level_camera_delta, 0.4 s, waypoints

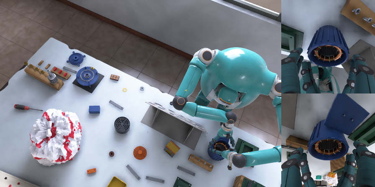R 573 1408 372, 3 90 -43, 100 0 7, 126, tips 0 -75 145, 12 74 147, -12 74 147. L 575 1409 329, 3 90 43, -100 -1 8, 126, tips 0 75 146, 12 -74 147, -12 -74 147. Base. Camera 1529, 3 89 46, 100 -4 0

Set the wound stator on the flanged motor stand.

R500520500500499501500t500501501i500500500m500500500 L500520500500500500500t500500500i500500500m500500500 B500500500
